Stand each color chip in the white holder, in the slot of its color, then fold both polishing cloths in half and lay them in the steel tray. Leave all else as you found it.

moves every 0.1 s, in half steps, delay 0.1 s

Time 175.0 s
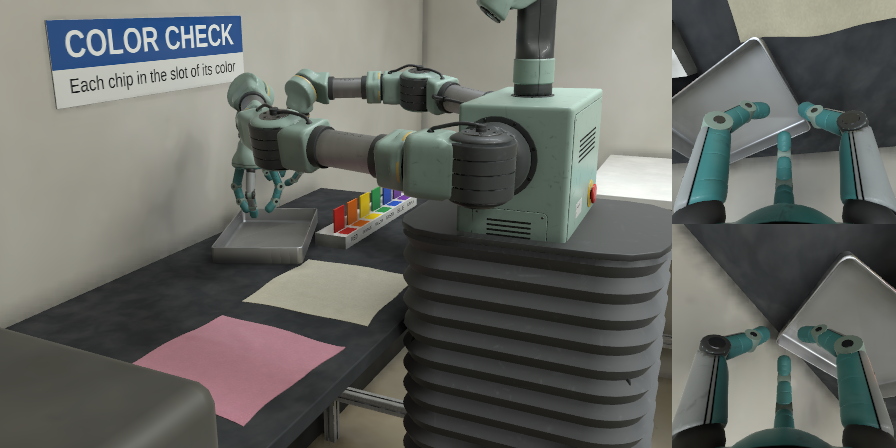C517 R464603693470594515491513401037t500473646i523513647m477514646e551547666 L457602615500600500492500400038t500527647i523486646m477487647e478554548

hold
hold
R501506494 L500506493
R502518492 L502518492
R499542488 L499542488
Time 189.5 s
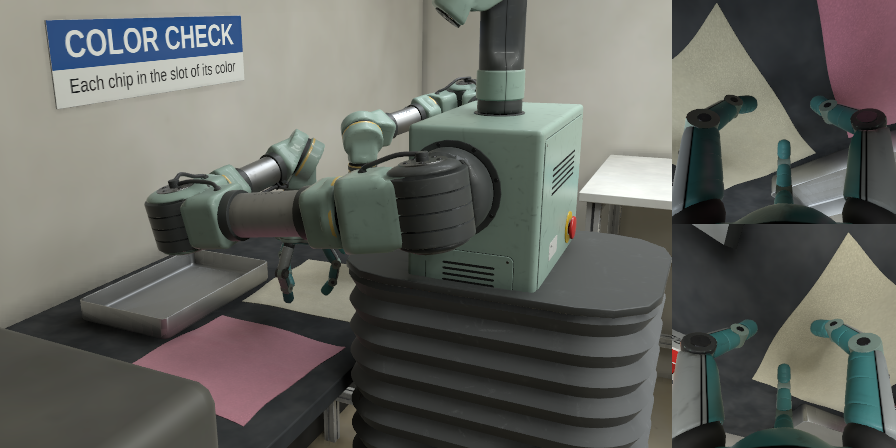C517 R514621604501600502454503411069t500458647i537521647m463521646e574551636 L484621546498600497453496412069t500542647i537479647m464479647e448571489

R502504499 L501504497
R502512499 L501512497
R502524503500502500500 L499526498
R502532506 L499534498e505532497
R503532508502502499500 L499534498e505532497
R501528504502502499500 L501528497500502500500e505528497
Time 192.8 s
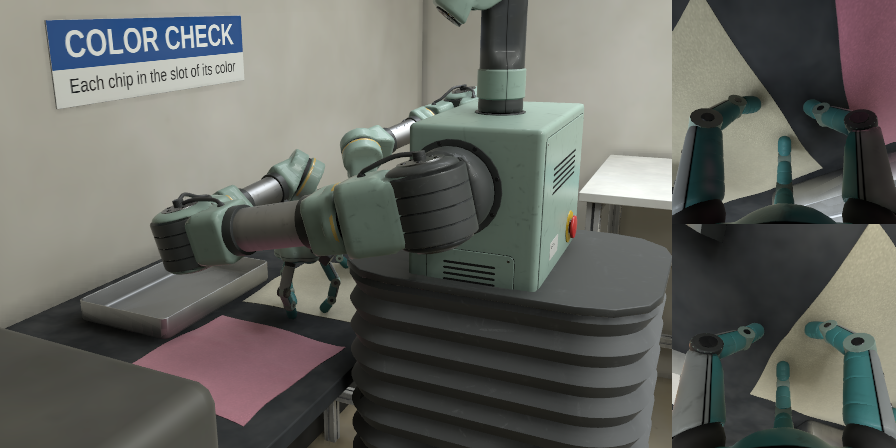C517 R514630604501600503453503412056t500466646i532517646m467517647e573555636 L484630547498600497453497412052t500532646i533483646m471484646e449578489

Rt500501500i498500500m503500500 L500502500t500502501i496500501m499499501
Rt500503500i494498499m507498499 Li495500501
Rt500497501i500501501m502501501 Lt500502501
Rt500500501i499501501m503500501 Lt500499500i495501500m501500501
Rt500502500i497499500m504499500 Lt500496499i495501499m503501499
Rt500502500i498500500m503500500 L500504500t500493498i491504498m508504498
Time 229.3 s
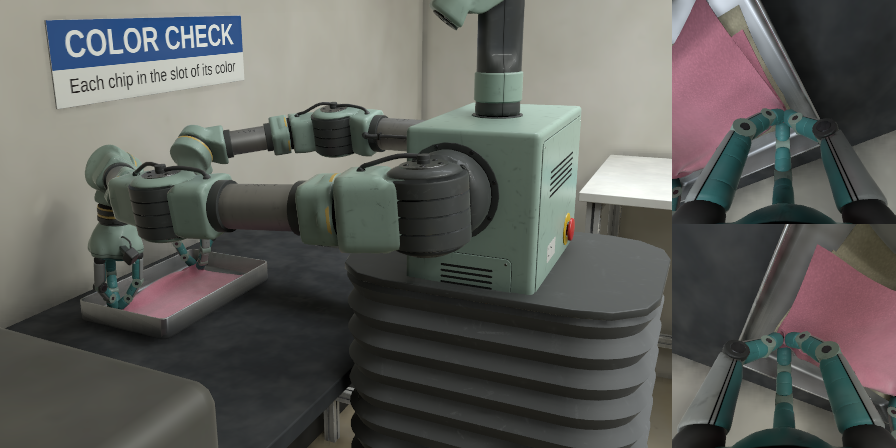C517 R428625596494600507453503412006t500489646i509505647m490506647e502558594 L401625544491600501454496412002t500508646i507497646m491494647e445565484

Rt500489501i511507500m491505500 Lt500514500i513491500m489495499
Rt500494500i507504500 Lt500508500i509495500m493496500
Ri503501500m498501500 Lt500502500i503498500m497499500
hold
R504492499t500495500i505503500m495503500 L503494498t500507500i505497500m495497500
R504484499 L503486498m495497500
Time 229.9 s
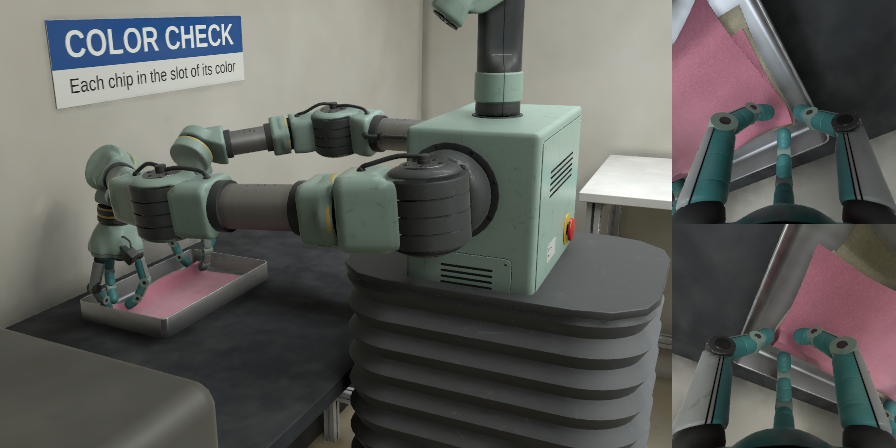C517 R428625596494600507453503412027t500478646i519510646m482510647e502558594 L401625544491600501454496412027t500521646i519489646m481489646e445565484

R506466498 L503472498
R509442499501500502500t500498500 L504452495t500505501
R517430501505500504500t500502500i498499500m503499499 L506440487t500500501i499501500m502501500
R537438504514500510500t500505498i493496498m508496497 L513438472499500496500t500495499i494504498m507504498
R554454509519498514500t500501500i499500500m501499500 L517444457500500493500t500491497i490506496m511506496
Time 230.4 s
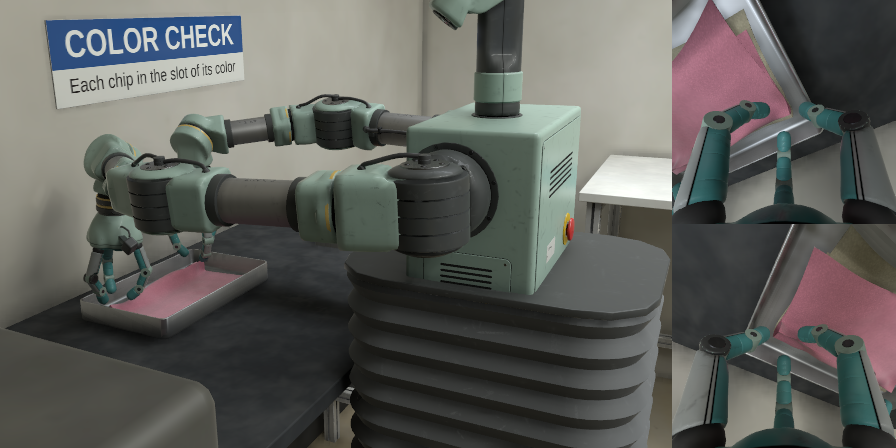C517 R429616596492599509453504412035t500474646i522513646m478513646e505551598 L401618544490600501454496411037t500527647i523487646m478487646e444559482

R565472512524498518500t500503499i496498499m504497499 L522460447499500488500t500499500i500500501m501500500
R565486512524498518500t500499501i500500501m499500501 L524478438499498488500t500498500i498501500m502501500
R558496507521500517500t500503499i495497498m504498498 L523492441499498488500t500504501i504497502m496498502
R544500504516500513500t500499501i502501501m497502501 L518500452499498491500t500501501i502499501m496498501
R527500501 L513500469500500493500m496498501
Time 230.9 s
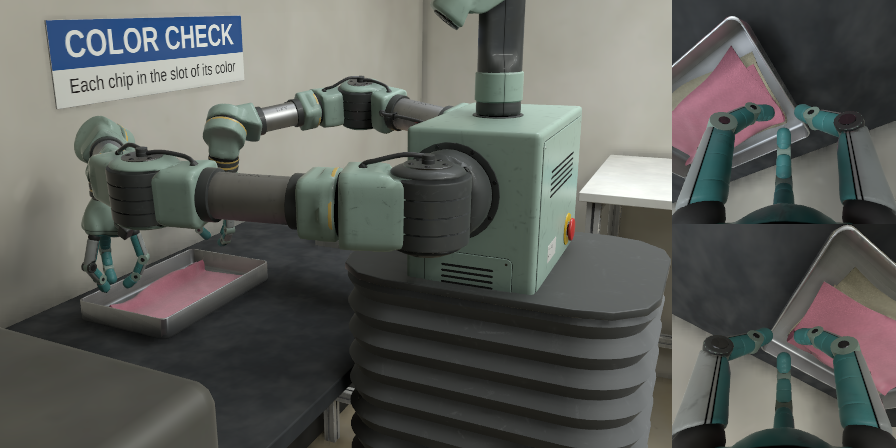C517 R440612599480595524453512413026t500478646i517510645m483510645e518547612 L405612533497600500454499411028t500523646i519489645m482490645e440557469

Rm497502502 Lm498499501
hold
R504498499
hold
hold
R504504502 L503504501
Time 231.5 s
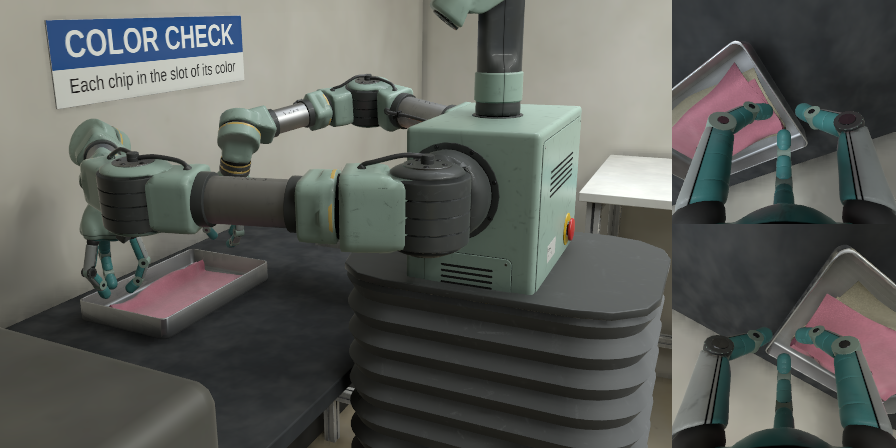C517 R443612600479594526453514413032t500476647i520512646m479512647e519547613 L406613530500600500454500411031t500524647i520488646m479488647e440557468

R503512505 L503512505
R504530507 L504530507
R504544507 L503542508
R505554504 L503552505
R504556502 L504554502
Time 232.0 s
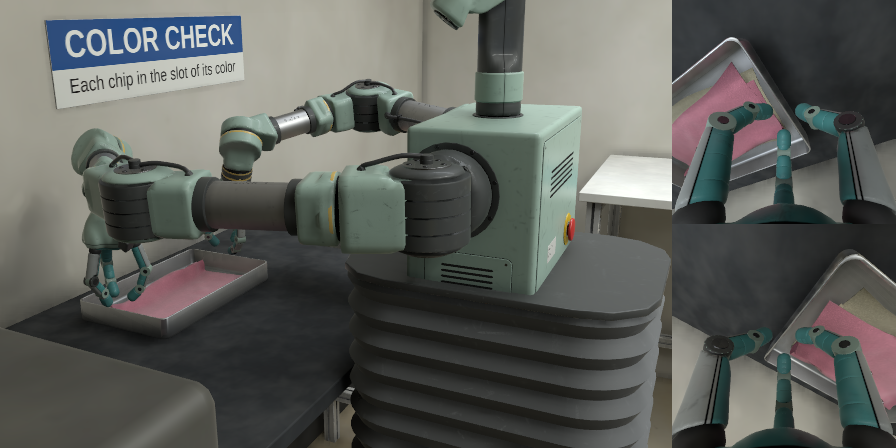C517 R443619601479594526453514413032t500476647i520512646m479512647e519551613 L406619532500600500454500411031t500524647i520488646m479488647e440561469

R503546501 L504546499
R502532499 L503532498
R502516499 L503516498
hold
L503500498
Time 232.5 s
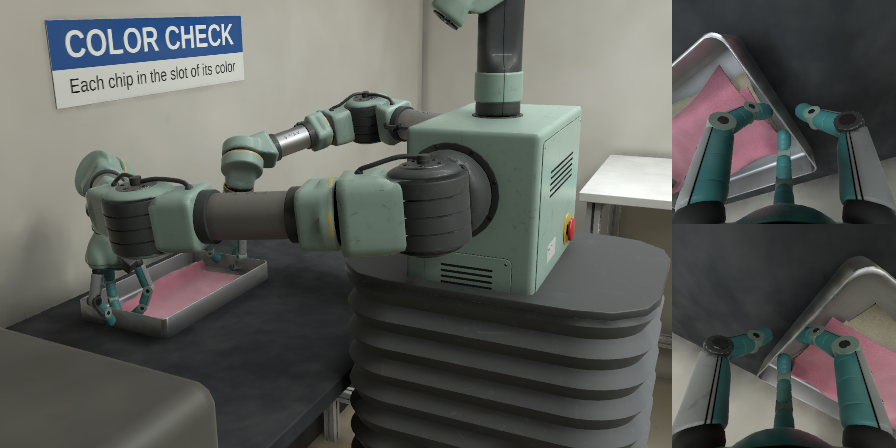C517 R443626601479594526452514413032t500476647i520512646m479512647e519555614 L407626532500600500454500411031t500524647i520488646m479488647e440565469

Rt500504500i497498500m504498500 Lt500496500i497501500m504502500
Rt500505500i496498500m505497500 Lt500495500i497502500
Rt500505500i496498500m505497500 L502498499t500495500i496502500m504503500
Rt500505500i496497500m505497500 Lt500495500i496502500m504503500
Rt500505500i496497500m505497500 Lt500495500i496502500m504503500
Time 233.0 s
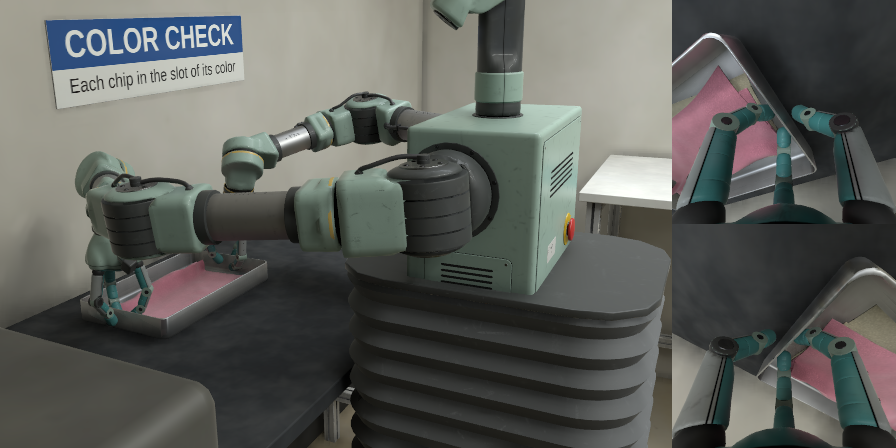C517 R443626601479594526453514413021t500482647i516510647m485509647e519555614 L406626532500600500454500411021t500518647i517490646m484491647e440566469

Rt500505500i496497500m505497500 Lt500495500i496502500m505502500
Rt500505500i496498500m505497500 Lt500495500i496502500m505502500
Rt500505500i495497500m501499499 Lt500495500i496502500m505502500
Rt500505500i495497500 Lt500495500i496502500m505503500
Rt500505500i495497499 Lt500495500i496503500m505503500
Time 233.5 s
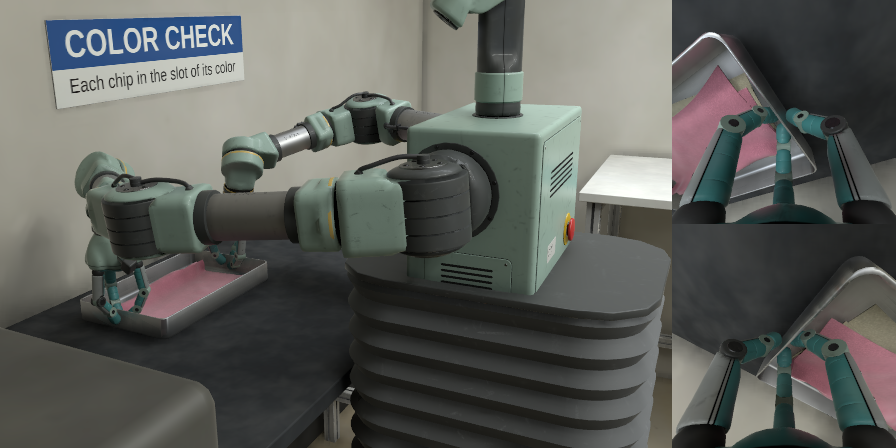C517 R443626601479594526453513413009t500490647i511507647m488507647e519555614 L406626532500600500454500411008t500510647i511493647m490493647e440566469

Rt500503500i494496499 Lt500500499i496503500m505504499
Rt500500499i494495499 Lt500498499i500501500
Rt500499499 Lt500486492i485509490m516511489
Rt500508496i492493494m507495496 Lt500474483i473517476m528518475
Rt500521489i477485481m522487485 Lt500467475i466521465m534522463
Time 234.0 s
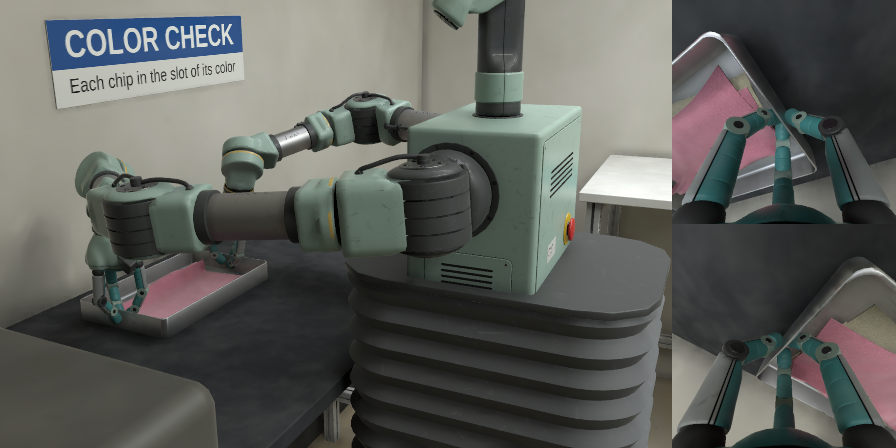C517 R443626601479594526453513413005t500490647i507506648m489507646e519555614 L406626532500600500454500411000t500508646i506495645m495495646e440566469

Rt500530479i467478466m533481471 Li468520467
Rt500532476i468477465m533480468 Lt500469477m532522466
R503490498i468477464 L504488499m533522464
R503482498 L504480499
R503468498 L503468498
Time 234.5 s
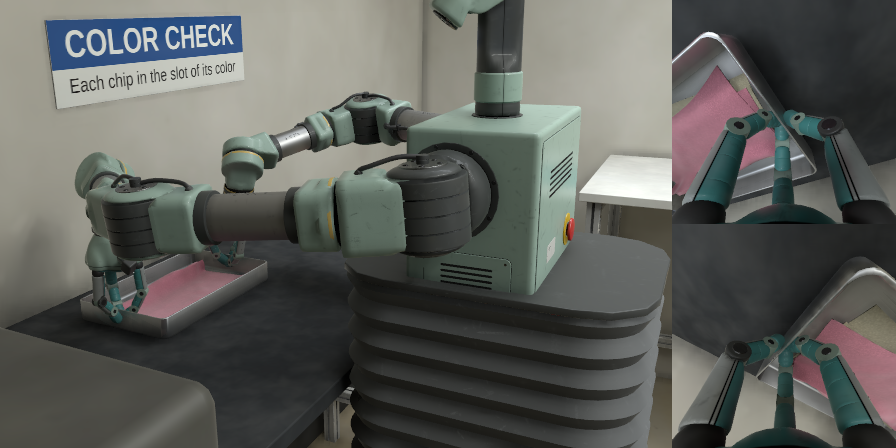C517 R443626601479594526453513413000t500493646i504506645m494506644e519555614 L406626532500600500454500411000t500507646i506495644m496495645e440565469

R503458498 L503458498
R503460498 L503458498
R502466499 L504464499
R502478499 L504476499
hold
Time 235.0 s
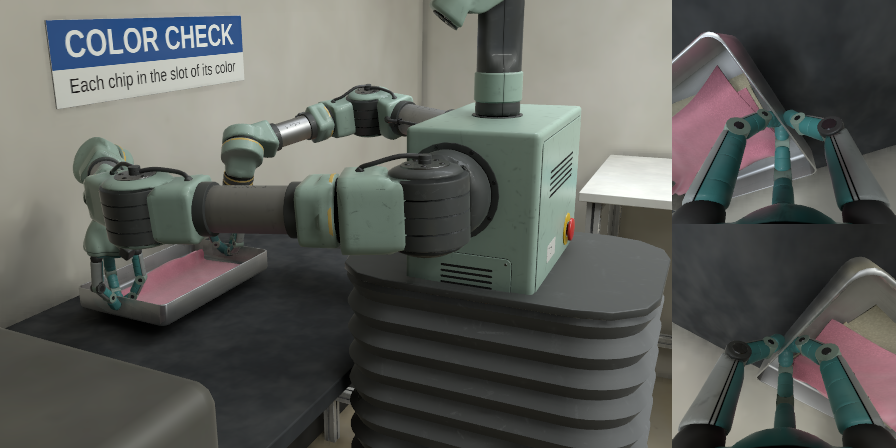C517 R443619601478594526453513413000t500493646i504506645m494506644e520551614 L406619532500600500454500411000t500507646i506495644m496495645e440561469

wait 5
R501496497
hold
L503496498
hold
hold
B500497500
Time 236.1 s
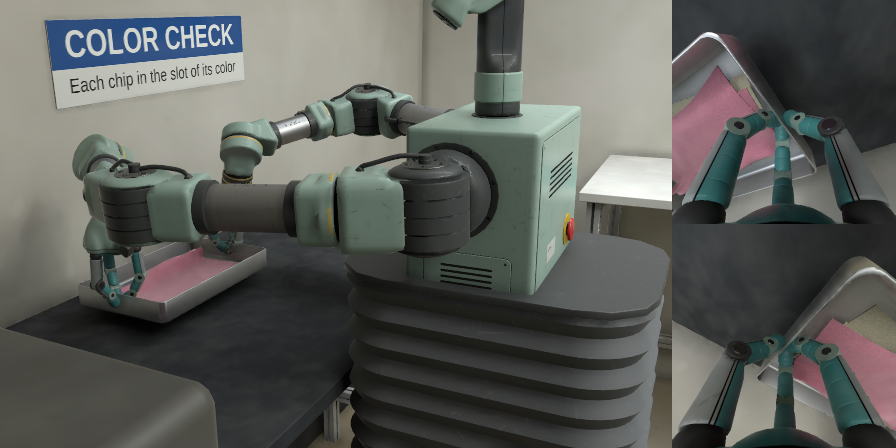C517 R443619601478594526453513413000t500493646i504506645m494506644e520551614 L406619532500600500454500411000t500507646i506495644m496495645e440561469

B500487500
B500473500
B500458500
B500447499
B500439499
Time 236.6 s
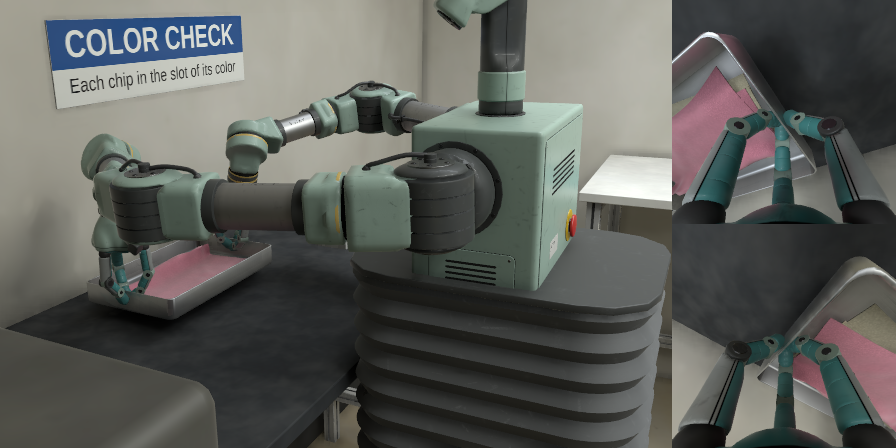C517 R448619611479594526453514413000t500493646i504506645m494506644e527551627 L411619541500600501454501411000t500507646i506495644m496495645e447561483

B500436499
B500437500
B500442500
B500450499
B500462499
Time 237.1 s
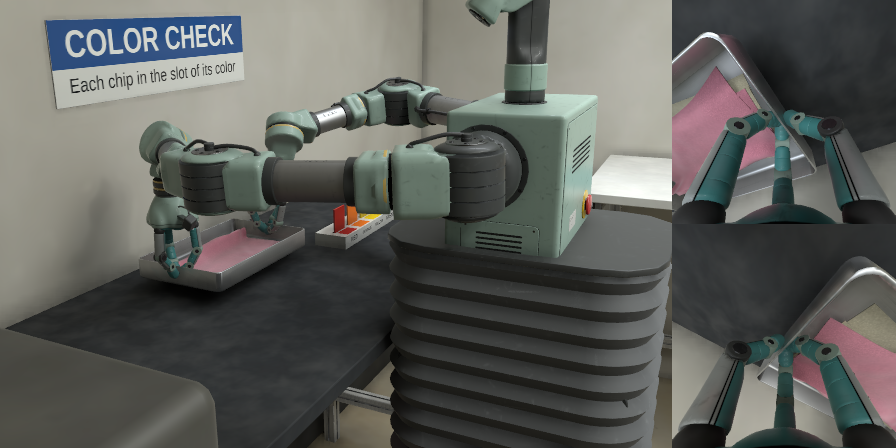C517 R463619640478594526452513413000t500493646i504506645m494506644e541551654 L427619570500600500454500411000t500507646i506495644m496495645e461561509

B500476499
hold
hold
hold
hold
